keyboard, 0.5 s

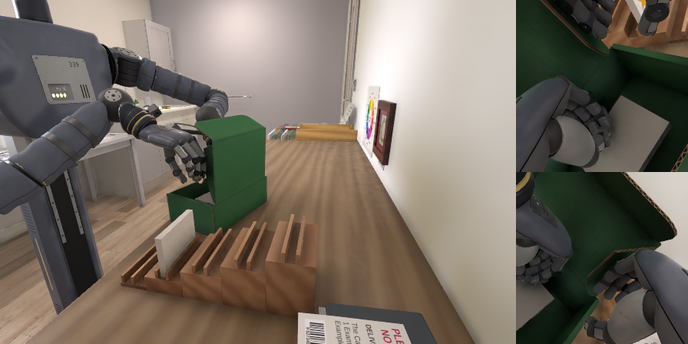R -157 189 560, 27 96 -7, 94 -28 -21, 30, tips 15 24 124, 21 69 125, 4 69 125, -13 70 121, -28 72 110. L -100 267 640, 2 100 -6, -49 7 87, 0, tips 16 -47 119, 21 -56 121, 4 -55 121, -12 -65 121, -28 -67 109. Camera 327, -1 31 95, 100 2 0

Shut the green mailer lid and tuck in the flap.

R> a5 r1 s12 z30 thumb 0 -8 0 index 0 15 -1 middle 0 9 0 ring 0 8 0 little 0 7 0 L> d2 r10 s3 k1 z35 thumb -1 21 7 index 1 -16 5 middle 0 -11 4
